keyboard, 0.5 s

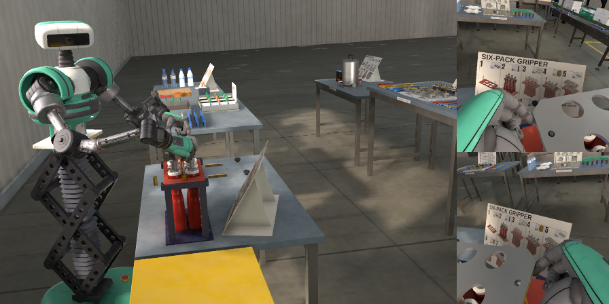R -189 465 1582, -10 72 68, 99 0 14, 32, tips 14 14 124, 15 79 125, 7 43 74, -10 40 67, -21 39 60. L -227 468 1855, 10 72 -69, -99 0 -14, 32, tips 13 -14 125, 14 -80 125, 6 -43 74, -10 -40 66, -21 -39 60. Base. Camera 799, -2 28 96, 100 5 0

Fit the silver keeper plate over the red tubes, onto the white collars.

R> a1 f1 w1 x1 L> a1 f1 w1 x1 thumb 1 0 0
